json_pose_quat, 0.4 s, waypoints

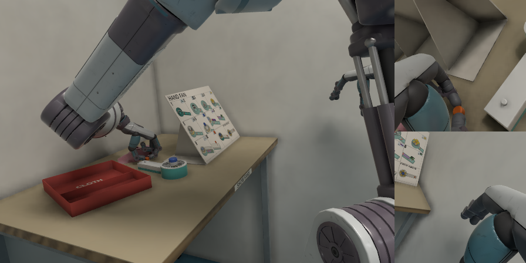R 513 -396 180, 34 5 -94, 93 15 34, 119, tips 21 -14 152, 30 130 154, 6 130 154. L 737 356 10, 1 0 -100, -26 97 -1, 2, tips 24 -41 133, 27 -74 135, 8 -54 82. Base. Camera -432 378 358, 96 -20 -21, -22 -97 -8
{"right": {"position": [0.513, -0.396, 0.180], "rotation": [0.116, 0.637, 0.751, 0.131], "gripper": 0.119, "thumb": [0.021, -0.014, 0.152], "index": [0.030, 0.130, 0.154], "middle": [0.006, 0.130, 0.154]}, "left": {"position": [0.737, 0.356, 0.010], "rotation": [0.005, -0.132, 0.991, -0.003], "gripper": 0.002, "thumb": [0.024, -0.041, 0.133], "index": [0.027, -0.074, 0.135], "middle": [0.008, -0.054, 0.082]}, "base": [0.000, 0.000, 0.000]}

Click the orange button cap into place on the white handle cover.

{"right": {"position": [0.512, -0.396, 0.180], "middle": [0.006, 0.130, 0.155]}, "left": {"position": [0.689, 0.368, 0.045], "gripper": 0.000, "thumb": [0.025, -0.047, 0.131], "index": [0.027, -0.070, 0.134], "middle": [0.008, -0.055, 0.079]}}
